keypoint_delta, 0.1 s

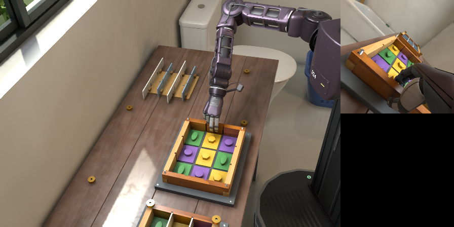R 96 1028 1051, -6 99 -12, -33 -14 -94, 22, tips 12 22 104, 20 56 105, 5 56 105, -9 36 47, -18 35 42. Base. Camera 1076, -5 67 74, 100 7 0

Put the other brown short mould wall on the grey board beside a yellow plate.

R500500500502500506498498493t500497500i500504500m500504500r500498505l500498504 B500500500
